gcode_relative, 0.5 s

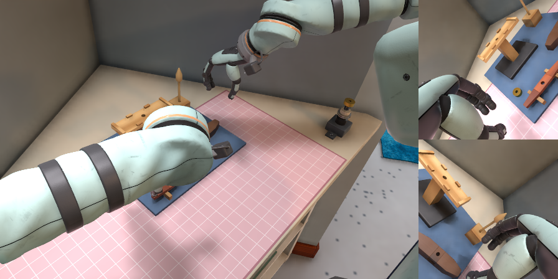R 591 -171 143, 0 -1 -100, 97 24 0, 41, tips 13 13 104, 20 67 105, 5 67 105. L 477 87 123, 0 0 -100, -100 0 0, 23, tips 13 -23 103, 18 -57 104, 4 -60 104. Camera 168 254 566, 52 -50 -69, -64 -77 7

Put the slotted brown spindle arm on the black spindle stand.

T1 G91 G1 X10.3 Y13.3 Z-81.2 A-0.1 B0.0 C1.7 S44.1
T2 G91 G1 X0.2 Y0.0 Z-1.4 A0.1 B0.1 C-0.5 S30.0
T2 M100 (thumb) -0.4 -1.0 -0.2
T2 M100 (index) 0.0 -0.6 -0.1
T2 M100 (middle) 0.0 0.0 0.4
